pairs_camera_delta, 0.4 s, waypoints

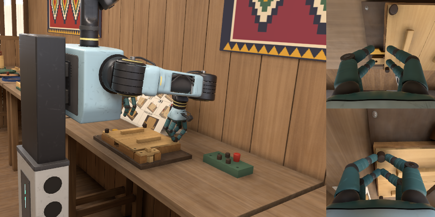R 47 121 1483, -17 94 29, -80 4 -60, 12, tips 19 -13 130, 19 15 130, -19 5 127, -19 -5 127. L -178 18 1614, -6 97 22, 59 21 -78, 25, tips 18 20 131, 19 -21 131, -19 -21 131, -19 21 131. Base. Camera 1313, 6 -97 -22

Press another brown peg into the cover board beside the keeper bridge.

R: position x=+0 y=+4 z=+1 rotation rx=+0.4 ry=+0.0 rz=-0.6 grip=-12 thumb thumb_x=+0 thumb_y=+26 thumb_z=-15 index index_x=+0 index_y=-40 index_z=-27 middle middle_x=+0 middle_y=-27 middle_z=-21 ring ring_x=+0 ring_y=+28 ring_z=-21 | L: position x=+1 y=+1 z=+2 rotation rx=-0.1 ry=-0.2 rz=+0.9 grip=-1 thumb thumb_x=+0 thumb_y=+0 thumb_z=+0 index index_x=+0 index_y=+0 index_z=+0 middle middle_x=+0 middle_y=+0 middle_z=+0 ring ring_x=+0 ring_y=+0 ring_z=+0 | base forward=+0 left=+0 turn_left=+0.0
